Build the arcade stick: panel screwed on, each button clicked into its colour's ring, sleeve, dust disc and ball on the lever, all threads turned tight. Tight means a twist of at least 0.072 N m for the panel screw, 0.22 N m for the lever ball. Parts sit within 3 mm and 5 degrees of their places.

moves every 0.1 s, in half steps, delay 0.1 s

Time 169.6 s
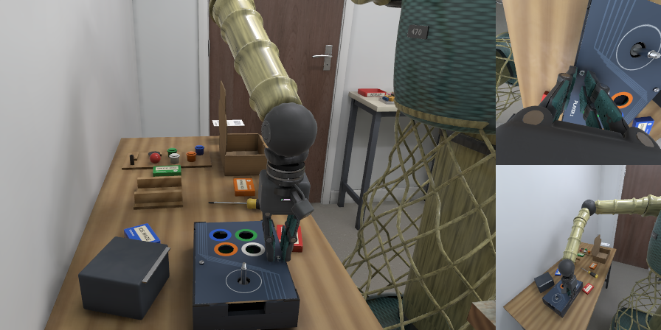C523 R517604404499600507400500493017e488483497

R504498500500516500500
R508500499500550500500e500502500
R514500497500586500500e500506500
R515500493500604500500e498506502
R515500491500606500500e498504504
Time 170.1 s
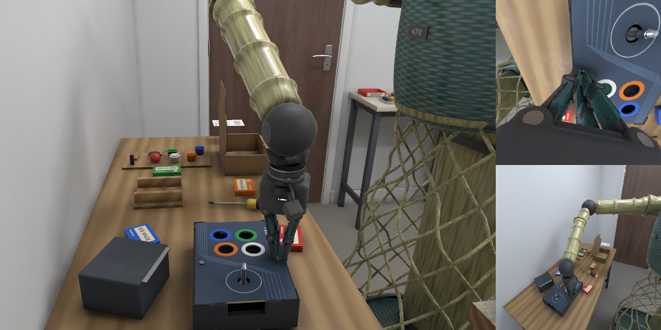C523 R519604403503600507408500538007e488483497

R511500489498604500500e498504504
R509500489498604500500e498500502
R505500486498602500500e500496502
R503498486500602500500e500496500
R499498486500602500500
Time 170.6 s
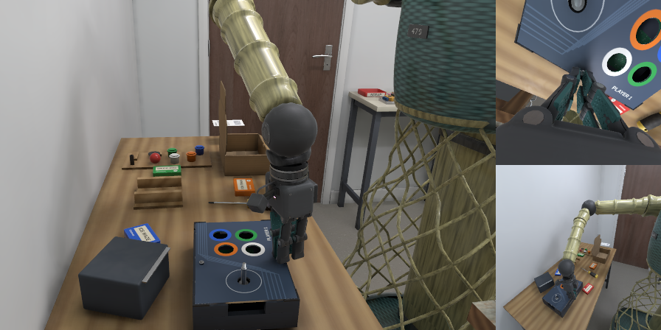C523 R522604400508600502479500598007e488483497

R497500486500602502500e507470485
R495500488500600502500
R493498489500598502500e507474487
R491498491500596502500e505482492
R489498493500596502500e507476489
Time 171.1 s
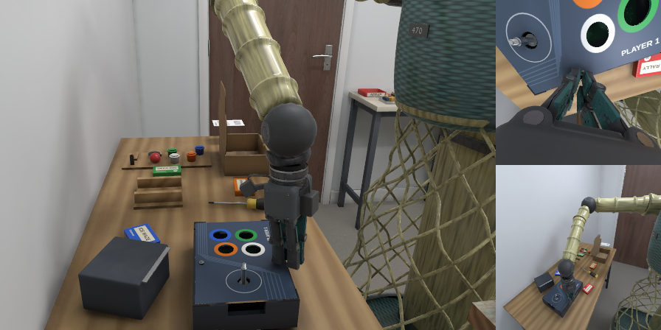C523 R521604396506600495566500575007e489478494

R486498495500598502500e507476489
R486498499500598502500e507478489
R486498501500596500500e509476485
R486498505500596500500e509478485
R485498507502598502500e509478487
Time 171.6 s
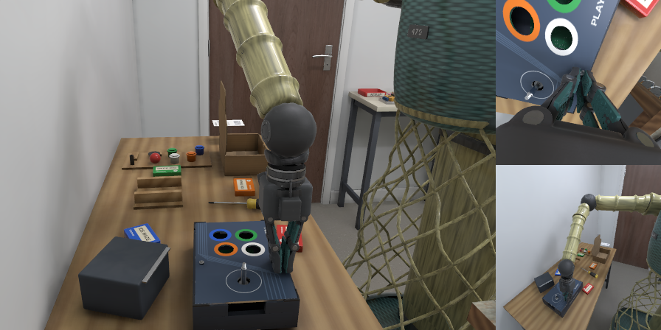C523 R517604395500600492600499495007e491472490

R487498509502600502500e511476483
R489498511502600500500e511478483
R491498513502600500500e511480483
R493498515500602500500e509482487
R494498518500602500500e509484487
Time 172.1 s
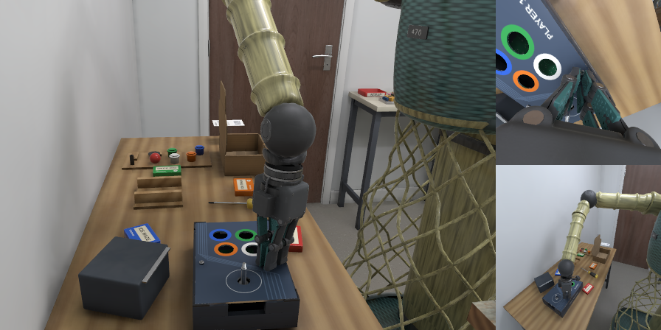C523 R514604397494600495555499417007e494467487

R498498518502604500500e509484489
R500498518502606500500e511484485
R504498518502606500500e511484485
R509498517500606500500e516478479
R511498515500604500500e520470476
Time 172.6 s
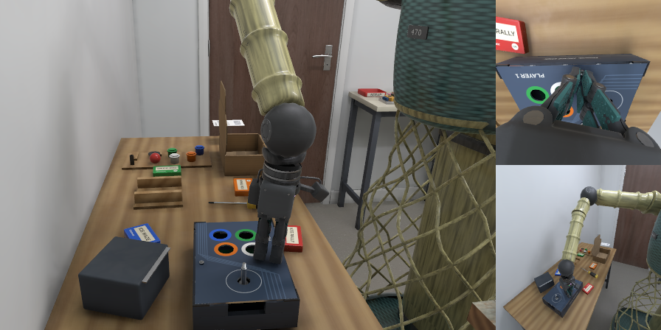C523 R514604401493600502461500408007e497462483

R509498511500574500500e516478481
R506498504502532500500
hold
hold
R502498500500498500510
